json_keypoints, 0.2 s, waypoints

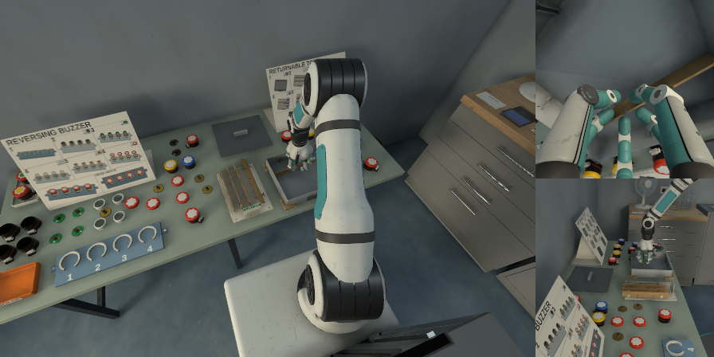R 596 -190 851, 0 -13 -99, 100 5 0, 30, tips 0 -23 147, 22 -7 147, 14 19 146, -14 19 147, -23 -7 146. Base. Camera 12 162 1687, 54 -19 -82, -33 -95 0
{"arm": {"points": [595.1, -174.2, 969.8, 570.5, -191.0, 850.9, 620.8, -188.4, 850.8], "thumb": [0.0, -22.6, 146.7], "index": [22.5, -7.5, 146.5], "middle": [13.8, 19.1, 146.3], "ring": [-13.9, 18.7, 147.0], "little": [-22.7, -7.4, 146.3]}, "base": [0.0, 0.0, 0.000]}

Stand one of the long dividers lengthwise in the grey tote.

{"arm": {"points": [595.6, -173.0, 970.7, 576.1, -190.8, 851.9, 617.1, -188.7, 852.0], "thumb": [0.0, -18.0, 146.7], "index": [18.6, -5.7, 146.5], "middle": [11.8, 15.2, 146.3], "ring": [-10.2, 15.0, 146.9], "little": [-18.8, -5.6, 146.3]}}
